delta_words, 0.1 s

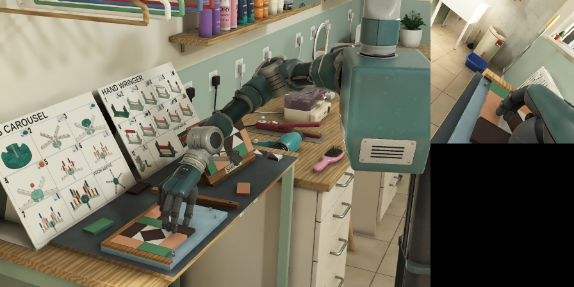R -80 680 1307, -13 97 -21, -48 -25 -84, 48, tips 16 13 124, 24 76 126, 7 76 126, -10 40 66, -21 39 59. Base. Camera 1609, 0 34 94, 100 -1 0

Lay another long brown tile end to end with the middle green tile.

R right 1 up 2 away 3 tipaway 0 close 2t499502500i500500499m500500500r500500499l500500500 B500500500
